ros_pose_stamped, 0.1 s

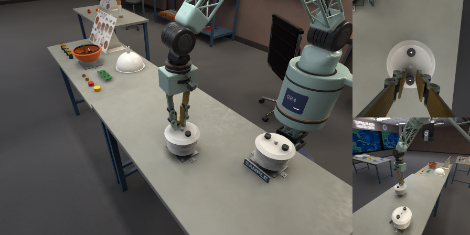R 852 -105 144, 0 0 -100, 99 -10 0, 28. Camera 1276 478 729, -46 -64 -61, -81 58 -1
pose: {position: {x: 0.8521, y: -0.1048, z: 0.1438}, orientation: {x: 0.742, y: 0.670, z: -0.001, w: 0.001}}
gripper: {position: 0.0276}

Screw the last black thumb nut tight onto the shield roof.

pose: {position: {x: 0.8445, y: -0.1222, z: 0.1437}, orientation: {x: 0.742, y: 0.671, z: 0.001, w: 0.001}}
